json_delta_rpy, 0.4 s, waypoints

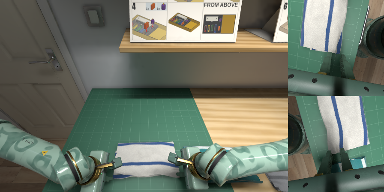R 304 -134 848, 22 22 -95, 97 1 23, 22. L 289 127 848, 20 -23 -95, -98 3 -21, 22. Base. Head 0 43. Camera 153 0 1369, 73 0 -68, 0 -100 0

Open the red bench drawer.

{"right": {"position": {"x": 15.7, "y": 14.6, "z": 22.7}, "rotation": {"roll": -4.2, "pitch": 10.9, "yaw": -1.3}}, "left": {"position": {"x": 15.2, "y": -3.0, "z": 22.6}, "rotation": {"roll": 4.6, "pitch": 10.3, "yaw": 2.2}}, "base": {"forward": 0.2, "left": 0.1, "turn_left": 0.0}, "head": {"pan": 0.0, "tilt": 0.1}}
